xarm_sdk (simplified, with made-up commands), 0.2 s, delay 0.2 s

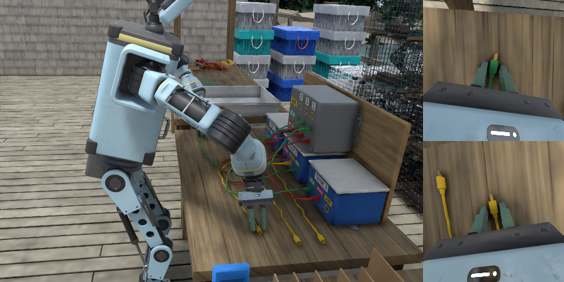R 389 -399 16, 3 -50 -86, -100 -9 1, 27. L 301 465 15, 11 49 -87, 98 -22 0, 27. Base. Camera 72 -1358 738, 14 91 -38, 99 -14 3
right.set_servo_cartesian([389.2, -398.9, 15.6, 179.1, -30.3, -84.5])
right.set_gripper_position(211)
left.set_servo_cartesian([301.1, 464.9, 15.4, 179.8, -29.9, 77.7])
left.set_gripper_position(210)
base.move(0.0, 0.0, 0.0)

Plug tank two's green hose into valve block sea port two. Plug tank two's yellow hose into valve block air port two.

right.set_servo_cartesian([389.2, -398.9, 14.6, 179.0, -30.2, -84.4])
right.set_gripper_position(3)
left.set_servo_cartesian([301.1, 464.9, 14.4, 179.8, -29.8, 77.7])
left.set_gripper_position(0)
base.move(-0.2, 0.0, 0.0)
